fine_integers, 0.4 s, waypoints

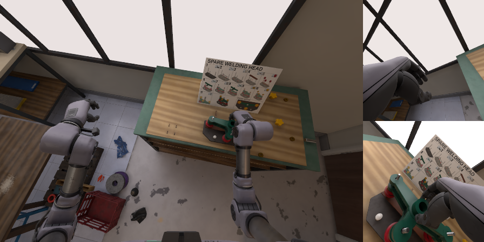R 471 -280 161, 0 0 -100, 100 6 0, 33, tips 15 22 124, 23 71 126, 5 70 125, -12 43 56, -28 40 51. L 469 380 312, 34 7 -94, -92 -19 -34, 27, tips 15 -26 125, 22 -68 126, 5 -67 125, -11 -40 66, -27 -38 59. Base. Head 0 69. Camera 216 0 853, 36 0 -93, 0 -100 0
47119,-27993,16128,-21535,-22855,64,3312,1518,2224,12417,2261,7082,12554,500,6991,12509,-1178,4294,5582,-2770,3997,5120,46888,37994,31207,-22087,18056,-3186,2679,1468,-2571,12464,2231,-6769,12566,500,-6730,12513,-1131,-4016,6617,-2707,-3769,5918,0,0,0,24,11982

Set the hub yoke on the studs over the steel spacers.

47194,-27986,16034,-21545,-22859,49,3007,1516,2123,12417,2262,7087,12554,500,6994,12510,-1156,4236,5589,-2730,3929,5169,46905,37972,31207,-22086,18054,-3192,2737,1476,-2572,12465,2202,-6766,12567,500,-6736,12510,-1135,-4015,6627,-2734,-3763,5927,6,-24,0,26,11981
